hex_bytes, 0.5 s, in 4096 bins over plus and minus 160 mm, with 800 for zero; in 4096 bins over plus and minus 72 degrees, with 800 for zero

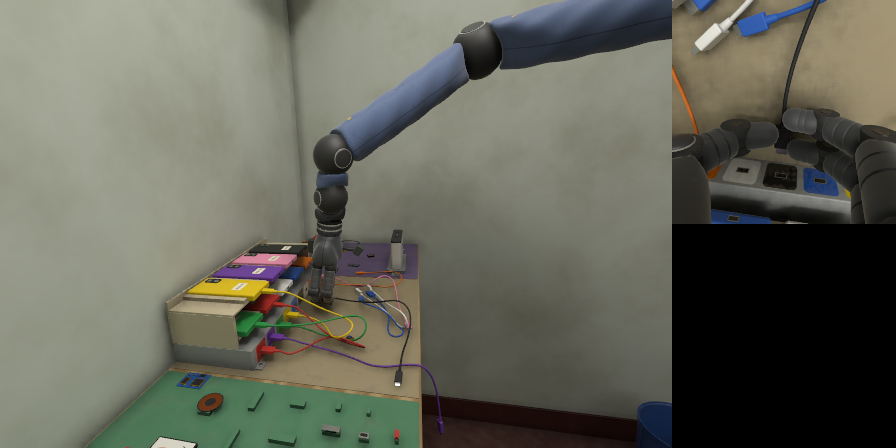R -47 375 776, -11 99 11, -21 9 -97, 5, tips 0 -17 160, 15 8 162, -15 14 161. Base. Camera 1200, -1 23 97, 100 5 0

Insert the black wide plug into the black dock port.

777801836800800800FFF8007E680D80081880D80081880D800800800
